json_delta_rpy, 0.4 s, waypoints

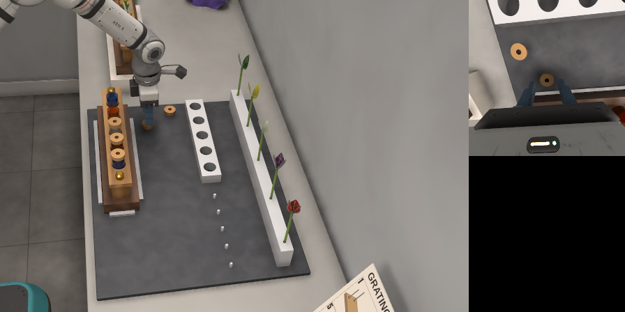R 596 240 61, 0 0 -100, 0 -100 0, 46. Base. Camera 481 -999 1154, 21 68 -70, 98 -20 9

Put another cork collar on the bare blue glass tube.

{"arm": {"position": {"x": 1.1, "y": -1.1, "z": -27.8}, "rotation": {"roll": 0.0, "pitch": 0.1, "yaw": 0.0}}}
